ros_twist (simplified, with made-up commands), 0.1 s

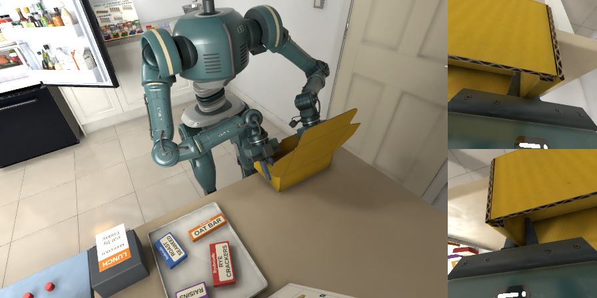R 416 -37 895, 53 -2 -85, 8 100 3, 12. L 433 186 886, 51 -3 -86, 7 100 1, 9. Base. Camera 866 -446 1513, -69 36 -63, 52 85 -8

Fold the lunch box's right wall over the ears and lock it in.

right_twist: {linear: {x: 0.000, y: 0.000, z: 0.000}, angular: {x: 0.00, y: 0.00, z: 0.00}}
right_gripper: {position: 0.000}
left_twist: {linear: {x: 0.000, y: 0.000, z: 0.000}, angular: {x: 0.00, y: 0.00, z: 0.00}}
left_gripper: {position: 0.000}
cmd_vel: {linear: {x: 0.000, y: 0.000}, angular: {z: 0.00}}
